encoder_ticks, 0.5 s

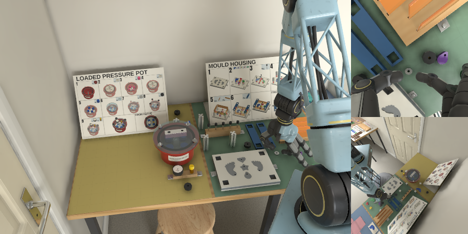R joints 51 42 -13 129 47 9 73, 278 -445 22, 0 -7 -100, -100 0 0, 28, tips 0 -27 158, 30 125 157, 0 25 160, -30 122 159. Torso joints 559. Camera 137 536 974, 43 -64 -64, -85 -53 -4
2631,2528,1901,3519,2586,2149,2876,28,0,-27,158,30,125,157,0,25,160,-30,122,159,559

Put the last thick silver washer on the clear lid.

2671,2553,1946,3513,2599,2113,2856,28,0,-27,158,30,125,157,0,24,160,-30,125,157,559
